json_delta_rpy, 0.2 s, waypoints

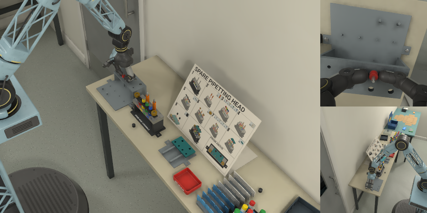R 658 43 72, 0 0 -100, -10 100 0, 19, tips 0 -22 158, 30 124 158, 0 20 160, -30 125 156. Base. Camera -86 -1351 1509, 39 57 -72, 82 -57 0

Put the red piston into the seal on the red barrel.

{"arm": {"position": {"x": 0.6, "y": -0.8, "z": -0.3}, "rotation": {"roll": 0.3, "pitch": 0.4, "yaw": 0.0}, "grip": 0.00, "thumb": {"thumb_x": 0.0, "thumb_y": 6.4, "thumb_z": -1.4}, "index": {"index_x": 0.0, "index_y": -0.3, "index_z": -0.2}, "middle": {"middle_x": 0.0, "middle_y": -9.7, "middle_z": -2.2}, "ring": {"ring_x": 0.0, "ring_y": -0.5, "ring_z": 0.5}}}
